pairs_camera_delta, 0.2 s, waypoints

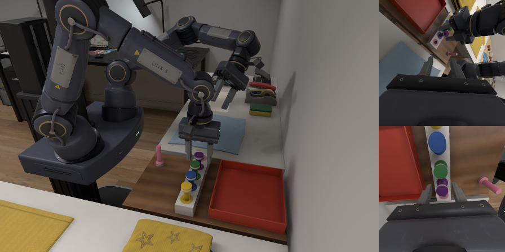R 29 94 743, 0 86 51, -96 -13 23, 50. L 99 -79 811, -45 89 -12, -74 -44 -52, 44. Base. Camera 529, -1 -86 -51

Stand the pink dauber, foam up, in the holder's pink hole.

R: position x=+0 y=-2 z=-1 rotation rx=+0.0 ry=+0.0 rz=-0.1 | base forward=+0 left=+0 turn_left=+0.0
